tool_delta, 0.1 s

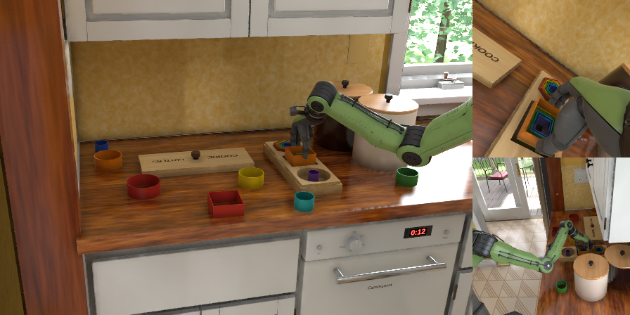R 211 640 1576, 1 100 1, -22 0 98, 68, tips 15 5 124, 24 88 125, 7 89 126, -11 42 56. Base. Camera 710, 1 39 92, 100 -2 0

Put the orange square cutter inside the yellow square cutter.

R500500511500500500485t500513500i499494500m500493500r500500500 B500500500
